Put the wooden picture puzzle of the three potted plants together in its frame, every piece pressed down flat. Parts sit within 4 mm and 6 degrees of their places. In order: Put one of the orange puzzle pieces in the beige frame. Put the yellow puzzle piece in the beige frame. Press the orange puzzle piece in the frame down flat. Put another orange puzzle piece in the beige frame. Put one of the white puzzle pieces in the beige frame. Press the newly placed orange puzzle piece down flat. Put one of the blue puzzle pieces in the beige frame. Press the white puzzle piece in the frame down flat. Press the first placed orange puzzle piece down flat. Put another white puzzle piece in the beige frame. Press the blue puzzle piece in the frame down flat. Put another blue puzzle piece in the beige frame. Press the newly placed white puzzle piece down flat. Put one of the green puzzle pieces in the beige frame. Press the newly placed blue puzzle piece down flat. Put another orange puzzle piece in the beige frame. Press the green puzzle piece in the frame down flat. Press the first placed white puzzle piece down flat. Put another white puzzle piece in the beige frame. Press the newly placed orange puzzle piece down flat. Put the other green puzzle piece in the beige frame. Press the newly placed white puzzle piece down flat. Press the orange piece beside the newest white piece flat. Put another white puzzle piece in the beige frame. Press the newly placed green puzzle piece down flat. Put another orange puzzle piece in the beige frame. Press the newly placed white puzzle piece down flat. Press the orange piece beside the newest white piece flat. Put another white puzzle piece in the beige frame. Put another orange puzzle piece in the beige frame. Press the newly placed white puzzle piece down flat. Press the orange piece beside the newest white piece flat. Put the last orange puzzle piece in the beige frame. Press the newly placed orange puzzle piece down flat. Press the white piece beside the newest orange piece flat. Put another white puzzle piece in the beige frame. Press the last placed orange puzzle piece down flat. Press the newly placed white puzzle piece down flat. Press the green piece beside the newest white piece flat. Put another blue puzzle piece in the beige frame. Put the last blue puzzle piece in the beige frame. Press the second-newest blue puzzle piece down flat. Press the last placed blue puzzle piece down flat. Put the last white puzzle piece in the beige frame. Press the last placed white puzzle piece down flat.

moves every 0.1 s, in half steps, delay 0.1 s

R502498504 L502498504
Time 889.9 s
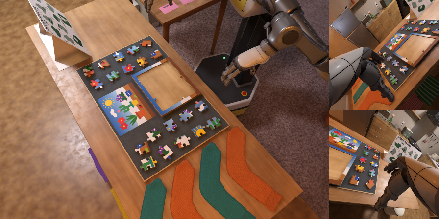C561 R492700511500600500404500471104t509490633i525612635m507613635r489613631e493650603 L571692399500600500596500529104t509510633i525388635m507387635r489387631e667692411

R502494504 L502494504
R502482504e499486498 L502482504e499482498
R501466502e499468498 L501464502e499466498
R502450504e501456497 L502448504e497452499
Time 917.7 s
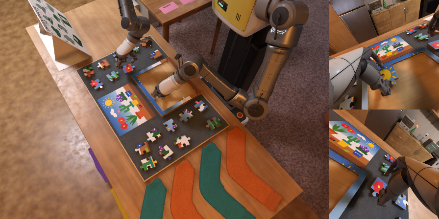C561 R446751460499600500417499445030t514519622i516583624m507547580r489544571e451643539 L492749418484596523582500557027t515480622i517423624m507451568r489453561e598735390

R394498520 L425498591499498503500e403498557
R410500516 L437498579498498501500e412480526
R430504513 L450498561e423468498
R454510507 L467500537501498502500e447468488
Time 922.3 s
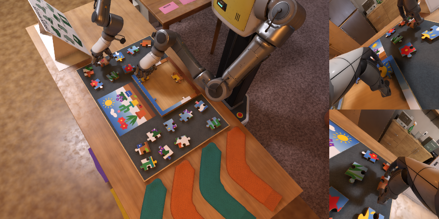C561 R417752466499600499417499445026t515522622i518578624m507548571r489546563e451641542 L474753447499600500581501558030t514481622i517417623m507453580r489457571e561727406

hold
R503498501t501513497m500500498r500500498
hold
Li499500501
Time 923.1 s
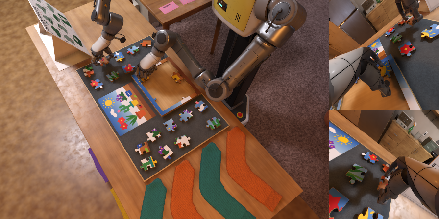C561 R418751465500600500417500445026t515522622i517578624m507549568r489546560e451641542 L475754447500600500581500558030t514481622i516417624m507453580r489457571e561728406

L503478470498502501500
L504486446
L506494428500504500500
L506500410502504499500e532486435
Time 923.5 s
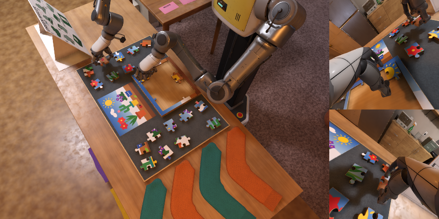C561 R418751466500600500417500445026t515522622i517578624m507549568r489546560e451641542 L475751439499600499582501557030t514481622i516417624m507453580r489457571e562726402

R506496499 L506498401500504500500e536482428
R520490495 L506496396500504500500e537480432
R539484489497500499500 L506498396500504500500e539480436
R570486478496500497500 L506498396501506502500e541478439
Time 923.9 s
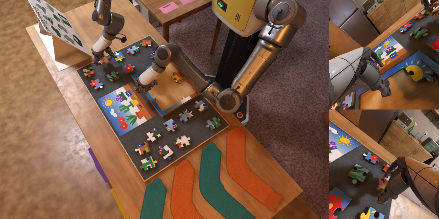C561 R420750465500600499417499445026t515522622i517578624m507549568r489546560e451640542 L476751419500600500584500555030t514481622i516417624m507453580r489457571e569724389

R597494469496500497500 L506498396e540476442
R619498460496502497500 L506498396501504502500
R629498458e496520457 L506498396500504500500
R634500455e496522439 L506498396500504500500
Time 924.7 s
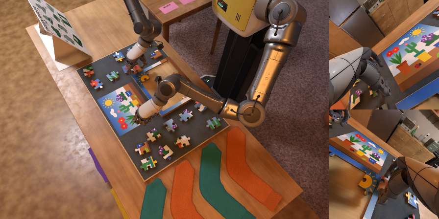C561 R467749449502600496416499446026t515522622i517578624m507549568r489546560e451647528 L477751377500600500587500549030t514481622i516417624m507453580r489457571e584713368

R635500457500502500500 L506498396498506501500e519464466
R635500457 L504496397e515464468
R633498458 L505496399501504502500
R633498458 L506498401501504502500
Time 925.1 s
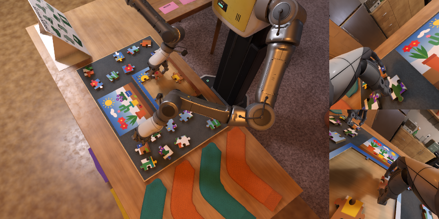C561 R494749440501600496415499447026t515522622i517578624m507549568r489546560e455656507 L478751355500600500589500546030t514481622i516417624m507453580r489457571e589706361

R627500459 L505498403498504501500
R610500465 L505500417498504501500
R586500475 L503504436
R557502485499500498500 L502510459
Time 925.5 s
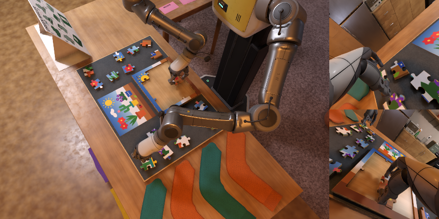C561 R518749432501600496415499447026t515522622i517578624m507549568r489546560e466665484 L479752336500600500590500543030t514481622i516417624m507453580r489457571e590701357

R534506492 L501514479
R515508499 L499514494
R505508502500500500500 L500512500
hold
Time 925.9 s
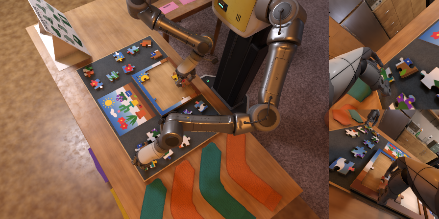C561 R524751430502600496415500447026t515522622i517578624m507549568r489546560e471669477 L479755332500600500590500543030t514481622i516417624m507453580r489457571e590700357

hold
hold
R499500503
L501498502500502500500
R500500504 L500502504
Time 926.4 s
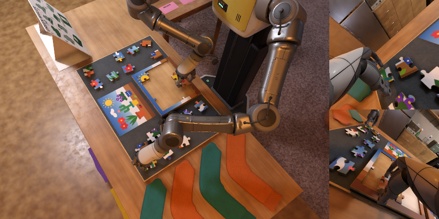C561 R524751430502600496415500447026t515522622i517578624m507549568r489546560e472670477 L479755332499600500590501543030t514481622i516417624m507453580r489457571e590701357

R500500504497500499500 L498508505
R500502504 L499512507
R500502504 L500510504
R500504504 L500506504
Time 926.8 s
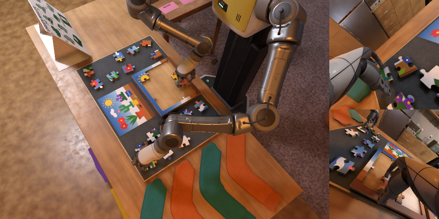C561 R524752430502600495415499447026t515522622i517578624m507549568r489546560e471670478 L479757332500600500591500542030t514481622i516417624m507453580r489457571e589701357

R501508502
R501510502
R502512504
R500510504
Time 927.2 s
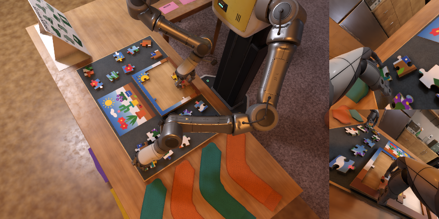C561 R524753430502600495415499447026t515522622i517578624m507549568r489546560e472671478 L478758332499600500591501542030t514481622i516417624m507453580r489457571e589702358

hold
hold
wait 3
R500500504 L498498505
R498500505
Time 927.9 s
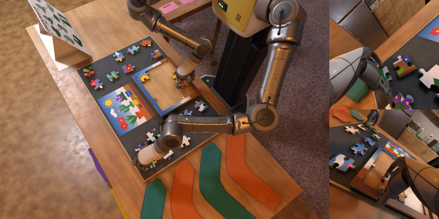C561 R524755430502600495415499447026t515522622i517578624m507549568r489546560e472672478 L479758332499600500591501542030t514481622i516417624m507453580r489457571e589702358

hold
L502496504
hold
Rt501510498i501489497 Lt500499500i500501500
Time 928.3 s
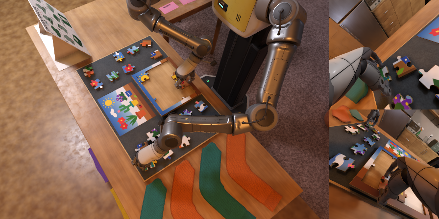C561 R524755430502600495415499447026t515522622i517578624m507549568r489546560e472672478 L478758332499600500591501542030t514481622i516417624m507453580r489457571e589702358

Rt500504499i500496499 Lt501495500i501504500
Rt500499500i500501500
Li501505500
Rt500499500i500501500 Lt500501500i500502499
Rt500498500i500502500 Lt500498499i501505498m500500499r500500499
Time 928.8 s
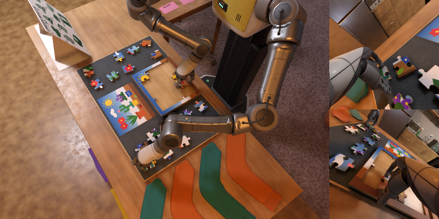C561 R524755431502600495415499447027t515521622i517579624m507549568r489546560e471672478 L478758333499600500591501542025t515478623i517421624m507453580r489457571e589702358

Rt500497501i500503500 Lt500497499m500500497r500500497
Rt500498500m500499502r500499502 Lt500494499i500506499r500500497
Rm500499506r500499506 Lt500493499m500500497r500500497
R503490505m500498508r500499507 L501496502t501492499i501507499m500500497r500500497
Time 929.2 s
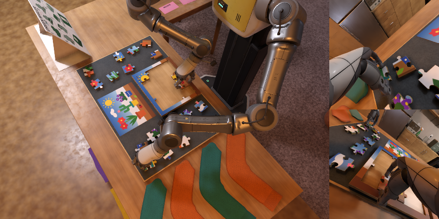C561 R524755431502600495415499447030t514519623i517582624m507548568r489546560e471672478 L478758333499600500591501542026t515479622i517422623m507453577r489456568e589702358

R506482508500502500500m500499508r500499506 L501492502t501491498i501508498m500500497r500499497
R516484519504502503500m500500506r500499505 L501484502t501490498i502510497m500500497r500499497
R523494529507502505500 L500476504
R522502527507500505500r500499502 L500468504t501489498i502512497m500500497r500499498
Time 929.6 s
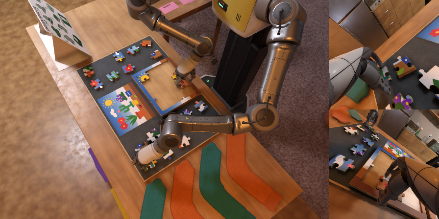C561 R525753432502600496415499448030t514519622i517582624m507547578r489544569e472671477 L478757332500600500591500542025t515479622i517422624m507453573r489456565e589702358

R513508516m500500501 L502464504t501488497i501512496r500499498
R504510507r500500501 L501472502t501487497i501513496m500499497r500499498
R500508504 L499486503
R501504502
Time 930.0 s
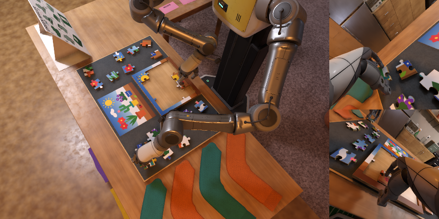C561 R528754436499600499415499448030t514519622i517582624m507547580r489543571e474673475 L478751333499600500591501542026t515479622i517422624m507453570r489454562e590699356

Ri499501500 Lt501487497m500499499r500499499
R502502504
hold
hold
R501494502
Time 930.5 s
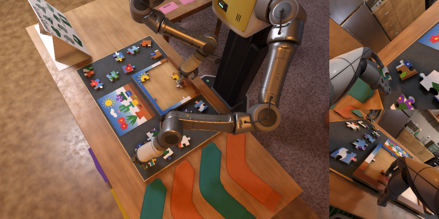C561 R528754436499600499415499448030t514519622i516583623m507547580r489544571e474673475 L478751333499600500591501542026t515479622i517422624m507451568r489453561e590699356

R499486503
R487480509e488468504
R471480517e481446507 L502496504
R445486530500502500500e464446531 L504490518501500502500
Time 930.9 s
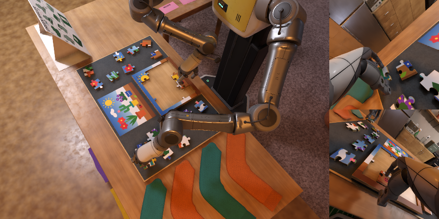C561 R527752436499600499415499448030t514519622i516583623m507547580r489544571e474671475 L478751333499600500591500542026t515479622i517422624m507451568r489453561e590699356

R422492541 L510484538
R402496549 L517486570501498502500e521512501
R391498555500502500500 L522490597501496502500
R386498557 L528498618501494502500
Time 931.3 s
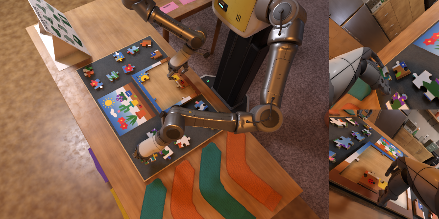C561 R512751443499600499414499448030t514519622i516583623m507547580r489544571e464661486 L480749339498600500590501543026t515479622i517422624m507451568r489453561e593700356

R387498557 L530498631501494502500
R387498557501502502500 L531500637500494500500
R387498557 L531500637502494499500
R387498557500504500500e477466623 L531500637
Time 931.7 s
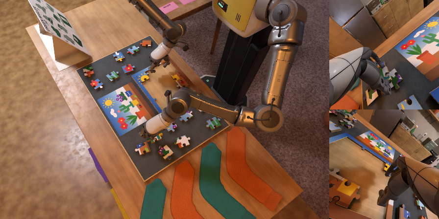C561 R489751454499600499414499449030t514519622i516583623m507547580r489544571e454651508 L486749364497600500588503547026t515479622i517422624m507451568r489453561e597709360

R387498557 L532500636501496497500e484540539
R387498557 L532500636499494498500e476540546
R386496555 L531498637499494498500e469542554
R389498556500502500500 L533502638501494497500e463550561
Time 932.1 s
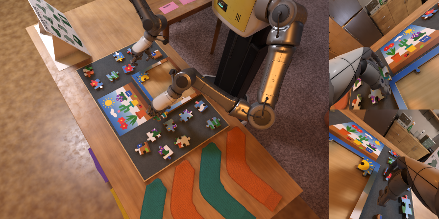C561 R465751465500600500413499451030t514519622i516583623m507547580r489544571e451643532 L492749391496600500587503550026t515479622i517422624m507451568r489453561e596718369

R390496553500504500500 L532498636e460546567
R405502548 L532500636501494497500e458544573
R425506538 L531500632
R452510524 L526500614500496500500
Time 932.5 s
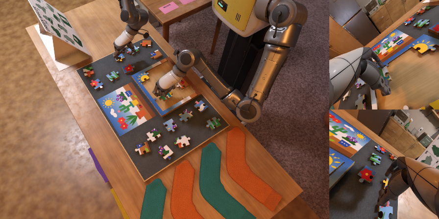C561 R443751476500600500412500452030t514519622i516583623m507547580r489544571e452637546 L498749418497600500584503553026t515479622i517422624m507451568r489453561e589728382

R471514514 L522500589500496500500
R489516505 L517504561
R498512501 L513506538
R502506499 L506508517
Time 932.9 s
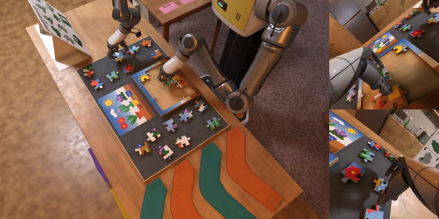C561 R436754480500600500412500452030t514519622i516583623m507547580r489544571e452638549 L502749438496600500583503556026t515479622i517422624m507451568r489453561e583734395

L503508505
L503506501502500499500
hold
hold
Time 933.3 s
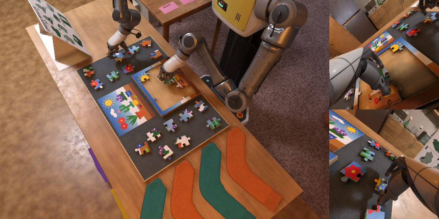C561 R436755480500600500412500452030t514519622i516583623m507547580r489544571e452639549 L503751440497600500583502556026t515479622i517422624m507451568r489453561e583735396

L502498499
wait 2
R504498498 L504498498
R504498496 L504500496
hold
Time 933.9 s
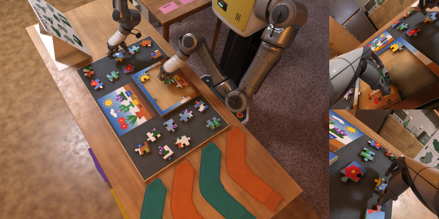C561 R436755479500600500412500452030t514519622i516583623m507547580r489544571e452639549 L503751440497600501583502556026t515479622i517422624m507451568r489453561e584735396

hold
hold
R504504500501502502500
R505510502 L501500502501498502500
R504512500 L500502500502498504500
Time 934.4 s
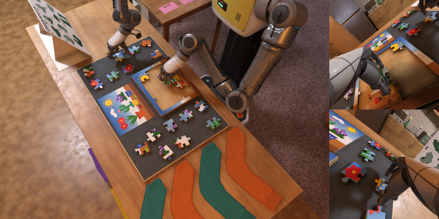C561 R436756479499600500412499453030t514519622i516583623m507547580r489544571e452639548 L503751439497600501583502556026t515479622i517422624m507451568r489453561e584735396

R504510500
R504506500 L502504499e498496492
L503508501
L503508501
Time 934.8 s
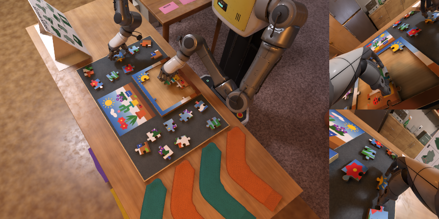C561 R436758479499600500412499453030t514519622i516583623m507547580r489544571e452642548 L503752440496600502582502557026t515479622i517422624m507451568r489453561e584735396

L503504501
hold
L504500498
hold
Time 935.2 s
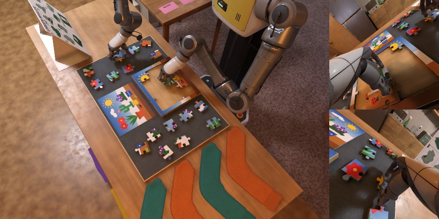C561 R436758479499600500412499453030t514519622i516583623m507547580r489544571e452642548 L503753440496600502582503557026t515479622i517422624m507451568r489453561e585735396

hold
Rt500502500i500498500 Lt501490498i502510497
Rt501505500i501495500 Lt500497499i500503499
Lt500501500i500499500
Ri500495500
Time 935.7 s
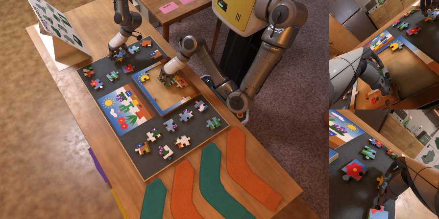C561 R436758479499600500412499453027t515521622i517581623m507547580r489544571e452642548 L503754440496600502582503557026t515479622i517422624m507451568r489453561e585735395

Rt499500500i500498500 Lt500502500i500499500
Rt500502500i501496499m500500498r500500498 Lt499503501i499495500m500501504r500502503
Rt500503499m500500497r500500497 Lm500502507r500503507
Rt500505499i500494499m500500497r500500497 Lt500501500i500497500m500502508r500503507
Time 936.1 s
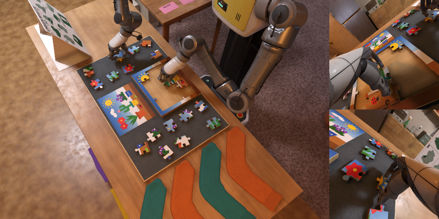C561 R436758479499600500412499453025t515521623i517578623m507547579r489544571e452642548 L503754440496600502582503557029t514481623i517420624m507452569r489454561e585735395

Rm500500497r500500497 Lm500500506r500501506
R502496499t501506499i501494499r500501498 L505492502t500499499m500500504r500500504
R502492499i501493498m500500498r500501498 L511486504i500501499m500500503
R502484499t500508499i501492498m500500498r500501498 L525488505498498496500m500500502
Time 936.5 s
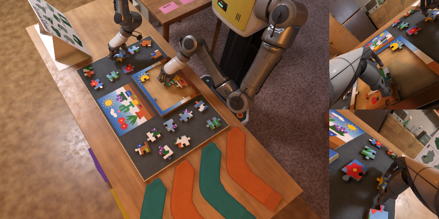C561 R436758479499600500412499453025t515521622i517578624m507547575r489544567e452641548 L503753440496600502582503557031t514481623i517417624m507453578r489457570e585735396

R504476500t501509498i501491497m500500497r500501498 L536496509496496493500
R504468500 L530506507
R503466501t501511498i502490497m500501498r500500498 L518512504498498496500
R502476499t501511498i502489497m500501498r500500498 L507514501
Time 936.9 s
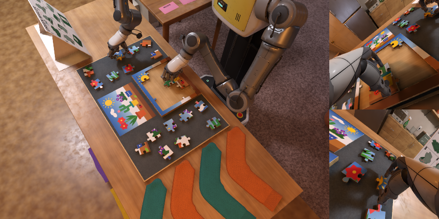C561 R436754479499600500412499453025t515521622i517578624m507547572r489545565e452639549 L508752441499600500581501558030t515481622i517418623m507453580r489456571e586737398

Rt501512497i502488496m500501498r500501498 L502510499
Rt501513497i501487496m500500498r500501498
hold
Rt501513497i502487496m500500498r500500499
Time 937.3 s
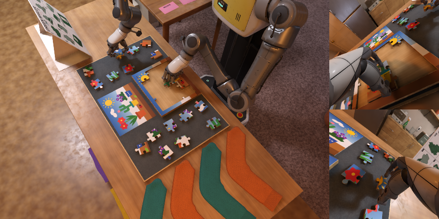C561 R436751479499600500412499453026t515521622i517578624m507548570r489546562e453636550 L509754441500600500581500558030t514481622i517418623m507453580r489456571e587737398

Li500499501
R504496498498502501500
R506488495496510500500 L504492498
R512484492495520498500 L504484498
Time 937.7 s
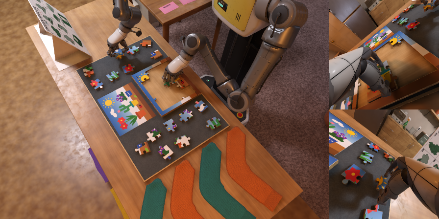C561 R436751479499600500412499453026t515521622i517578624m507548568r489546561e453637550 L509754441500600500581500558030t514481622i517418623m507453580r489456571e587737398

R521486483495536498500 L504478491
R528494475495552498500 L508480480e500490482
R533498468496564500500 L512488462500498500500e513488469
R533498463496570500500 L514496448500496500500
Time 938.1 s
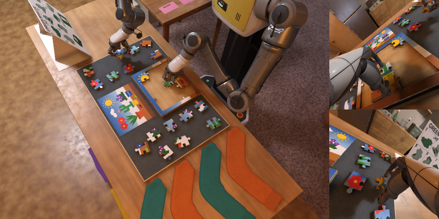C561 R439749476500600495403499475026t515521622i517578624m507548568r489546561e452639546 L509751439499600500581501558030t514481622i517417624m507453580r489456571e587736397

R537498461498572501500e495540404 L517498436500496500500
R537498461501572502500 L520498432500496500500
R537498461501574502500 L520498429500496500500
R536500464502574499500 L520500429500496500500
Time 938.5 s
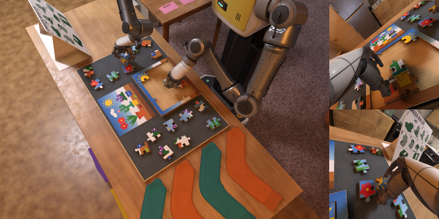C561 R446749469497600494403498525026t515521622i517578624m507548568r489546561e450646530 L512750427500600500580500560030t514481622i517417624m507453580r489456571e594734389

R536500464502574499500 L519498430498496501500e544480453
R536500464500574500500 L519498430498494501500e544476453
R536500464500572500500 L520498429e546476457
R536500464502572499500e521530431 L520500429500496500500e548476462
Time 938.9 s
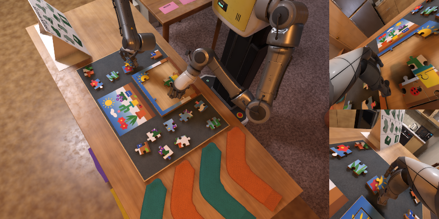C561 R452749461494600496429499570026t515521622i517578624m507548568r489546561e453656515 L516751413500600499578501563030t514481622i517417624m507453580r489456571e603730380

R536500464502572499500e522516428 L519498430500496500500e547474465
R533498463500572500500e524506432 L518498433500494500500e544472467
R532498466500572500500e521512449 L516502443
R532498466500572500500e521512453 L513506455498496501500
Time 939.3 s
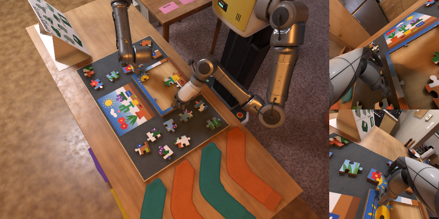C561 R459749454493600500472498596026t515521622i517578624m507548568r489546561e457660501 L519751398500600500576500565030t514481622i517417624m507453580r489456571e613725373

R532500466500572500500e520518463 L509512473
R530498467497572499500 L506516486
R532500466497572499500 L504516494
R531500469497572499500 L500512500
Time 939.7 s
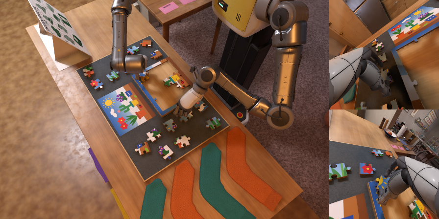C561 R466749446494600504524498597026t515521622i517578624m507548568r489546561e461664493 L521753391500600500575500567030t514481622i517417624m507453580r489456571e618722370

R531500469497572499500
R529498470497570499500
R527500473498560501500 L501498502
R521500480498546501500
